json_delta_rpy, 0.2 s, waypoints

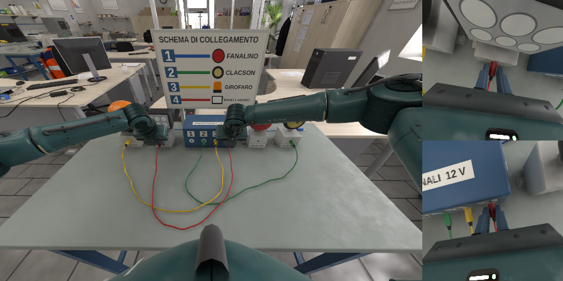R 573 -74 54, 47 0 -88, -1 -100 0, 14. L 573 222 53, 47 1 -88, 1 -100 -1, 18. Base. Head 0 40. Camera 115 0 450, 76 0 -64, 0 -100 0

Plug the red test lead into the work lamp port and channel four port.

{"right": {"position": {"x": -1.2, "y": -0.8, "z": 0.4}, "rotation": {"roll": 0.0, "pitch": 0.1, "yaw": 0.0}, "grip": 0.21}, "left": {"position": {"x": -0.9, "y": 0.0, "z": 1.1}, "rotation": {"roll": 0.1, "pitch": -0.1, "yaw": 0.0}, "grip": 0.21}, "base": {"forward": -0.2, "left": 0.0, "turn_left": 0.0}}
